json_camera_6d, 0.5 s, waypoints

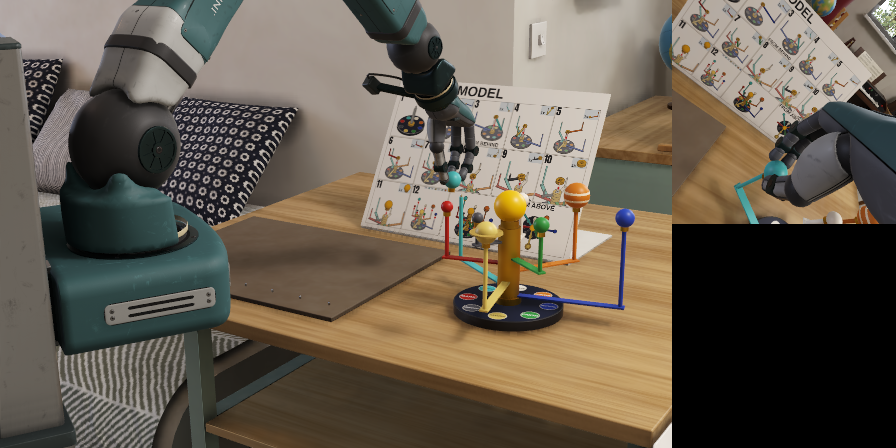R 178 -79 1551, 2 96 29, 66 -23 71, 17, tips 15 30 124, 24 60 125, 6 64 125. Base. Camera 1372, -3 -96 -29
{"arm": {"position": [0.178, -0.079, 1.551], "rotation": [-0.750, -0.173, 0.638, 0.661, -0.228, 0.715], "gripper": 0.017, "thumb": [0.015, 0.030, 0.124], "index": [0.024, 0.060, 0.125], "middle": [0.006, 0.064, 0.125]}, "base": [0.000, 0.000, 0.000]}

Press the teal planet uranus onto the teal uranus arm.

{"arm": {"position": [0.194, -0.084, 1.557], "rotation": [-0.749, -0.173, 0.639, 0.662, -0.232, 0.713], "gripper": 0.002, "thumb": [0.015, 0.039, 0.122], "index": [0.024, 0.059, 0.124], "middle": [0.006, 0.058, 0.123]}, "base": [0.000, 0.000, 0.001]}
